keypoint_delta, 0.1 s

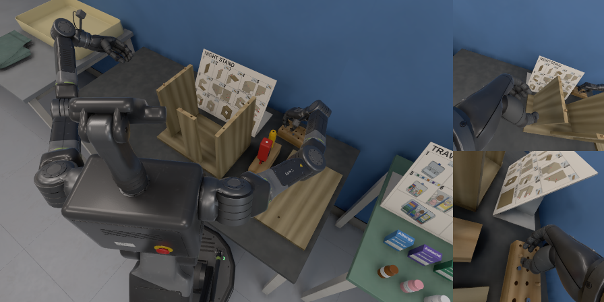R 307 964 802, 0 100 0, -56 0 83, 19, tips 15 30 125, 23 63 126, 6 64 125, -10 40 66, -21 39 60. L -408 654 905, 73 58 -37, -27 -25 -93, 44, tips 15 -17 124, 21 -77 126, 4 -76 125, -13 -77 122, -28 -79 109. Base. Camera 1050, 0 83 56, 100 0 0

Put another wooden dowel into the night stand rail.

R501511499497500503502500495t500504499i500498500m500500500r500500500l500500500 L500500500t500500500i501500500m500500500r500499500l500500500 B500500500
